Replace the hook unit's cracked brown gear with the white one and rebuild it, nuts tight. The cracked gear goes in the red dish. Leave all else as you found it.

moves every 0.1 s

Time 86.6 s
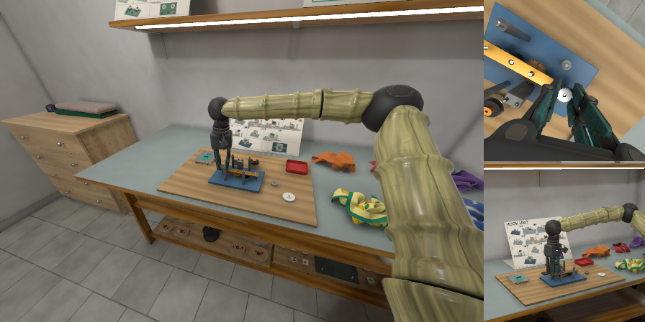C533 R478602398498600500400498492022e592533355 E493532

R503501496499448500500e504517506
R503501496499465499500e502511504
R503501496499487499510e501503501
R503501496498514499500e500495498
R503500497498538498500e498489496
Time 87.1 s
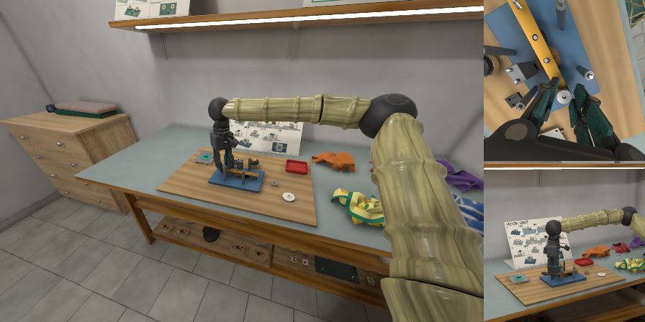C532 R479602397498600499412498452033e593537357 E493532

R501499500499549498500
R499500500499552498500e495483494
R500500500500553499500
R500499500500553499500e495482492
R500499500500553499500
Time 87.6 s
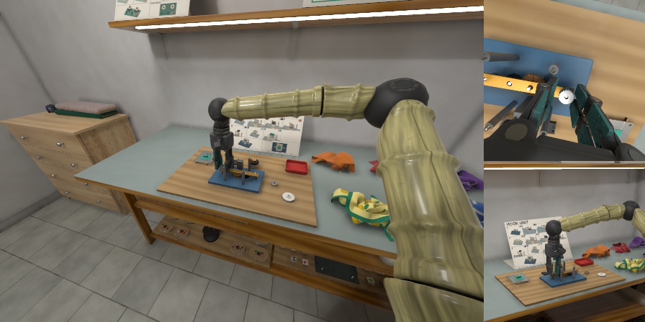C532 R479602397499600499407499537033e591528353 E493532

R501499500499553499500e493480492
R501499499499554498500e492480492
R500499500499553498500
R500499500500553499500e490479489
R501499499500554499500
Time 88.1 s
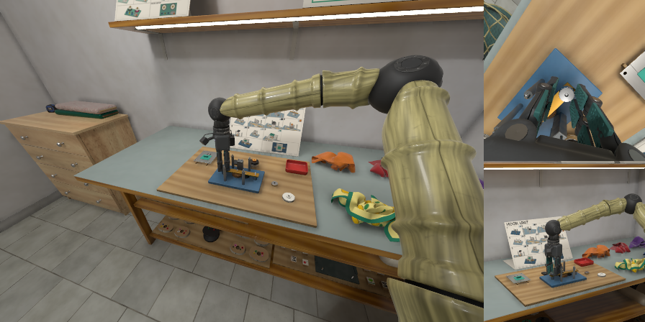C532 R479602397499600499493501600033e586517348 E493532

R500499499499555499500e487477488
R499499500499555499500
R499500500500555498500e483476487
R499499500500555498500
R499499500500555499500e480476484
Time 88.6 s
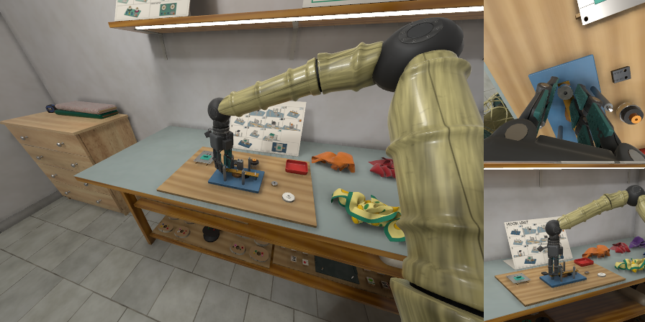C532 R479602397500600499583501555033e577504341 E493532

R499499500500556499500
R500500500500557499500e475475482
R499499501500558499500
R499500500500557499500e470477479
R499500500500558499500
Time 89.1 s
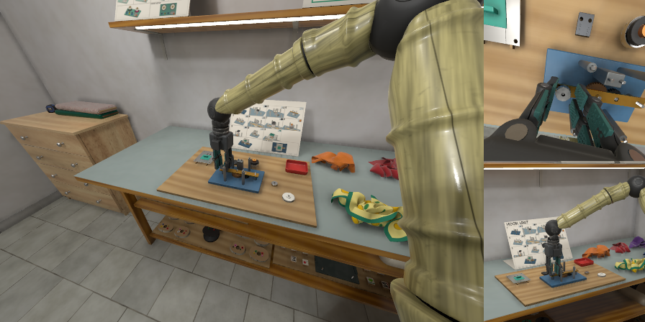C532 R479602398500600499588500452032e563490330 E493532

R500500501500559499500e464479477
R499499501501558499500
R499500500501557499500e460483476
R499500500501558500500
R500500501501558500500e457489477
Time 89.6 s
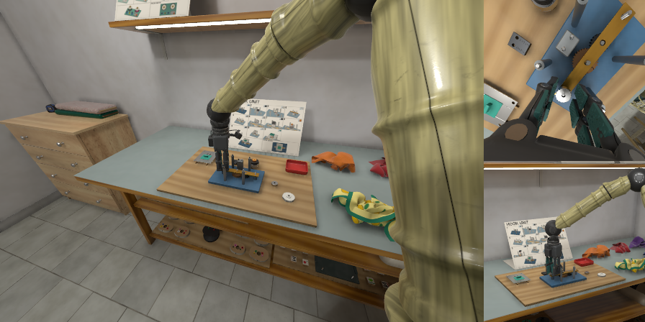C532 R479602398500600500506500400032e541480317 E493532

R500499501500547500500
R499499500500524500500
hold
hold
R500500500
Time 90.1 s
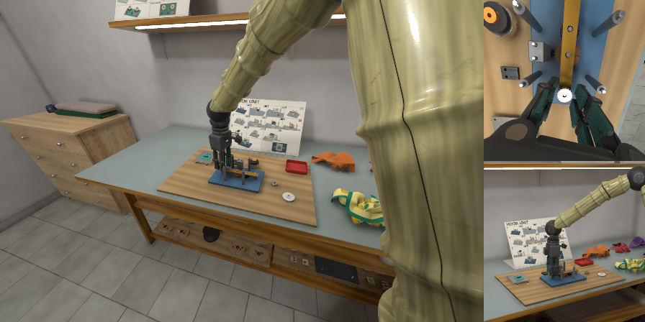C532 R478602398500600501453501412033e531478312 E493532

R500500500500488500487
R501501499500465500500e527505515
R501501499500448500500e541509522
R501500499499443500494
R501500499499442500500e544516526
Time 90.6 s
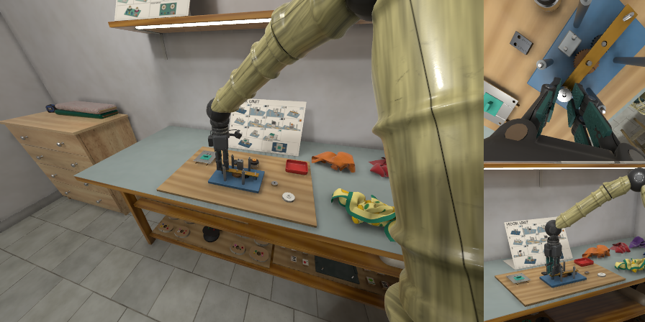C533 R478602398500600500519500402022e545482320 E493532

R501500498499441500500
R502500498499441501500e542522525
R502500498499441501500
R502500498499441501500e537526524
R502500497499441501500
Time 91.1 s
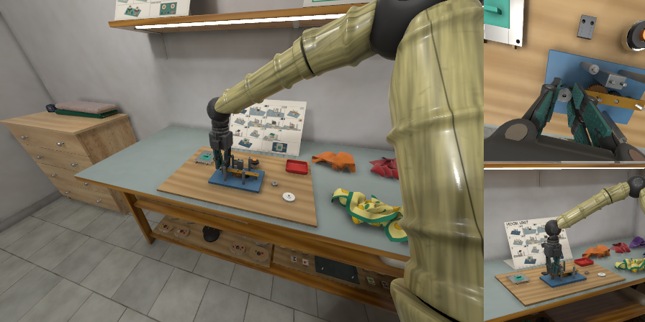C533 R478602398500600500597500474022e566493333 E493532

R502500497499442501500e531527521
R502500497499442501500
R503500497499444501500e525528519
R503500497499444500500
R503500497499444500500e520527516
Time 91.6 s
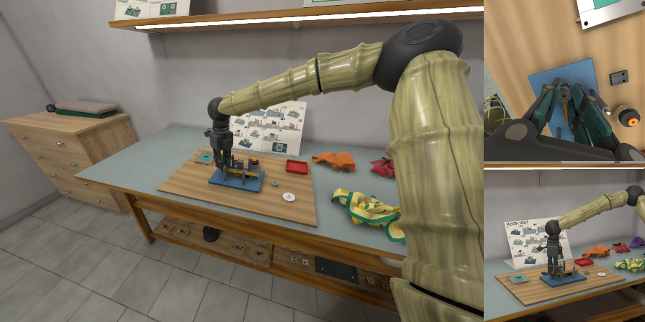C533 R478602398499600500568501573022e580507342 E493532

R503500496499445500500
R503500497499444501500e516526513
R503500497499445500500e515526513
R503500497499447500500
R503500497500447500500e510521510
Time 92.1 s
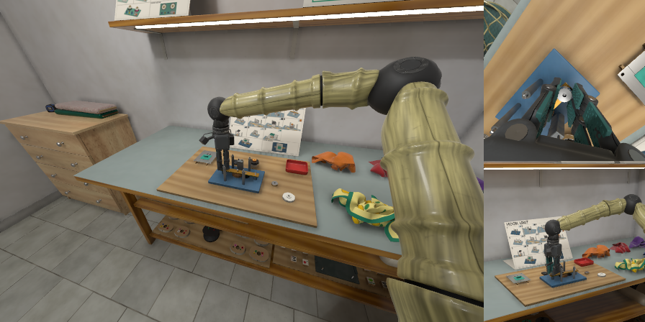C533 R478602398499600499471500596022e587520349 E493532

R503500497500446500500
R503500497499446500500e509521509
R503500497499447500500
R503500497500447500500e508520507
R504500497500447500500
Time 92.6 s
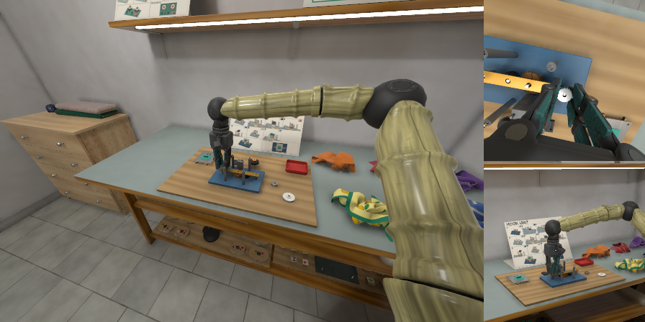C533 R478602398499600500403499526022e591530354 E493532

R504500497499447500500e506519507
R504500497499446500500e505519507
R504501497499451500500e505515505
R503501497499470500500e503509503
R503501497499495499510
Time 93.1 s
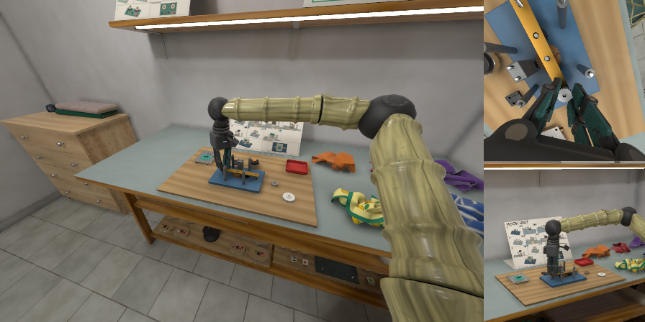C533 R478602398498600500416498446022e593538357 E493532

R503501497499522498500e499494498
R504500497498542498500
R501499499499551499500e497484494
R500499500499553499500
R500499500499553499500e495483493
